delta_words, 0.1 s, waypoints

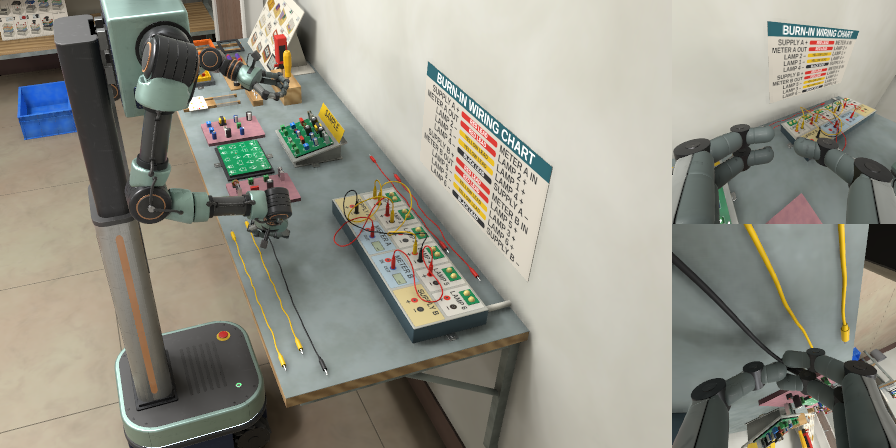R -194 1164 1554, -20 81 55, -96 -28 6, 0, tips 0 -6 128, 12 7 130, -12 0 128. L -147 874 1851, 91 33 -25, -27 0 -96, 18, tips 0 18 130, 12 -17 130, -12 -17 130. Base. Camera 1197, 0 59 81, 100 0 0

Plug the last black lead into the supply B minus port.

R left 1 up 15 tipaway 0t500505496i500493497m500499499 L left 1 open 1t500501499i500500500m500500500 B500500500
